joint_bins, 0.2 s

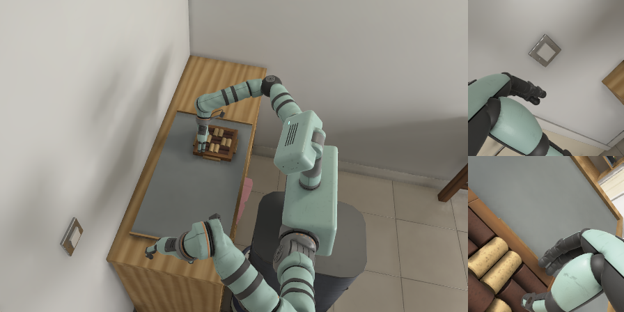R joints 61 80 -62 93 139 -76 -53, 479 -329 52, 1 -13 -99, -1 99 -13, 35, tips 12 15 104, 18 63 105, 3 63 105. L joints 29 125 18 103 147 -98 59, 404 353 455, 0 0 -100, -100 0 0, 81, tips 13 10 103, 18 -89 104, 3 -90 105. Torso joints 204. Base. Camera 242 696 1367, 6 -60 -80, -98 -18 7

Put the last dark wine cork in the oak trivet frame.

134 135 124 135 121 121 141 125 128 128 128 128 128 128 128 128 128 128 128 128 128 128 128 128 255 128 128 128 128 128 128 128 128 128 128 128 128 128
